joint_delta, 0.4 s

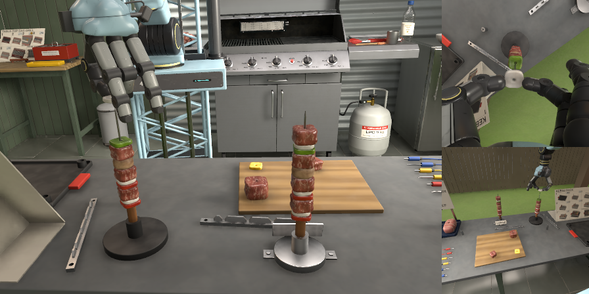R joints 8 36 13 77 -8 68 -35, 825 1 1114, 0 0 -100, 76 65 0, 26, tips 0 -28 158, 30 95 176, 0 21 160, -30 96 176. Torso joints 501. Base. Camera 1487 181 1278, -92 1 -38, 3 100 -5

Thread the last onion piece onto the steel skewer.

R506513513508488482509485t500505498i500501500m500493497r500501499 T501 B500500500
